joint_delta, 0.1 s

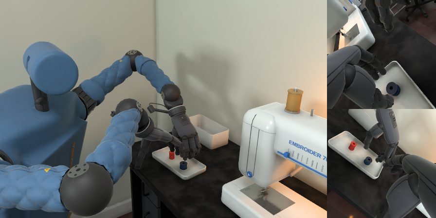R joints 119 14 -84 113 -104 71 -127, 478 85 123, 0 -1 -100, 64 77 -1, 96, tips 17 -26 116, 30 119 116, 6 120 117, -19 119 113. L joints -26 117 42 123 99 -39 8, 534 237 67, 0 0 -100, -70 71 0, 42, tips 16 -18 124, 26 -76 125, 6 -77 125, -15 -76 121. Torso joints 142. Camera 684 -707 628, -21 90 -38, 97 23 -1

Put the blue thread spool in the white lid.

Rt500500500i500500500m500500499r500499501 L554464511507546439473501t500500500i500500500m500500500r500500500
